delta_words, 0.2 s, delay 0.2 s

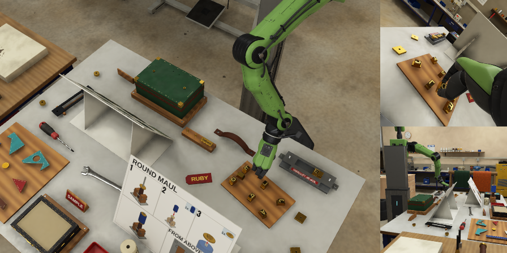R 252 1259 693, -5 100 -3, -45 -5 -89, 7, tips 15 32 124, 15 64 125, 7 43 69, -10 40 61. Base. Camera 2150, -1 81 58, 100 1 0

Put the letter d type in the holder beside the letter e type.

R right 84 up 23 away 15 tipnear 3 cw 3 tipleft 2 close 7t501511497i502489497m500500496r500501496 B500500500
